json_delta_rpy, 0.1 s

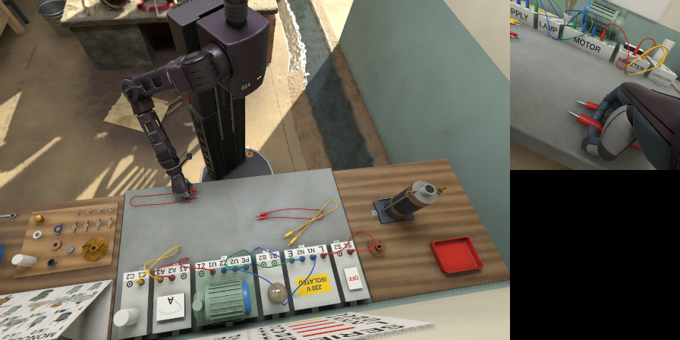R 136 -360 0, 33 21 -92, 78 -61 14, 3, tips 15 25 90, 16 44 92, 5 37 60, -8 34 53, -18 33 48. Base. Camera 598 -461 1026, -31 33 -89, 68 73 3

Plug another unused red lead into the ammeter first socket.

{"arm": {"position": {"x": -0.4, "y": 0.4, "z": 2.0}, "rotation": {"roll": 1.8, "pitch": 1.8, "yaw": 0.0}, "grip": 0.00, "thumb": {"thumb_x": 0.5, "thumb_y": 2.1, "thumb_z": -1.5}, "index": {"index_x": 0.0, "index_y": -2.6, "index_z": -2.6}}}
